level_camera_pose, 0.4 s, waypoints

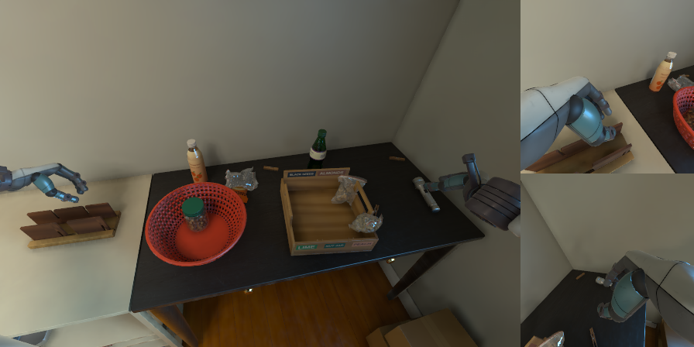R 541 523 497, -21 73 65, 95 1 30, 40, tips 21 28 153, 30 88 154, 6 89 154. L -620 604 531, 52 85 -3, 4 -6 -100, 27, tips 21 -34 153, 29 -81 155, 6 -81 155. Base. Head 12 44. Camera 1528, 0 69 72, 100 0 0
R635631374479573565595501530040t500500500i500500500m500500500 L345651383552585497504494400027t500500500i500500500m500500500 B500500500 E500500

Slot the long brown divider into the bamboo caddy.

L324655383539591515517509402026t500500501 E499500
